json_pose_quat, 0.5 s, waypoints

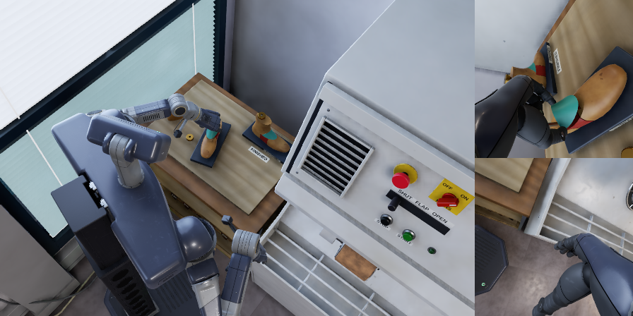R 223 -270 238, -42 0 -91, 91 0 -42, 96, tips 15 -12 123, 21 106 124, 4 106 125, -13 107 122, -28 104 102. L 494 285 106, 36 24 -90, -55 84 0, 26, tips 15 -19 124, 15 -74 125, 6 -45 63, -10 -44 56, -22 -42 51. Base. Camera -112 -570 1666, 33 38 -86, 81 -59 6
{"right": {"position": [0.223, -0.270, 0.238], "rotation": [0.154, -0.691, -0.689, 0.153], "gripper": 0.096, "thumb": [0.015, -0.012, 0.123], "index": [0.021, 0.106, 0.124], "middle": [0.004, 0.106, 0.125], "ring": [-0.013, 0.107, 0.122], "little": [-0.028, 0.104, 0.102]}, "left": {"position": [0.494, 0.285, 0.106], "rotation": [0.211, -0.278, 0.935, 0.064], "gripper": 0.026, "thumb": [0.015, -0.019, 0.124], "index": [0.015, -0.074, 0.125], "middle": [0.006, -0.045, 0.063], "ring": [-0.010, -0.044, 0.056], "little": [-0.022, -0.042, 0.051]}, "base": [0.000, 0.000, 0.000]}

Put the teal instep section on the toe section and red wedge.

{"left": {"position": [0.494, 0.282, 0.103], "rotation": [0.198, -0.280, 0.937, 0.061], "gripper": 0.011, "thumb": [0.016, -0.028, 0.123], "index": [0.016, -0.064, 0.124], "ring": [-0.010, -0.044, 0.055], "little": [-0.021, -0.041, 0.052]}}
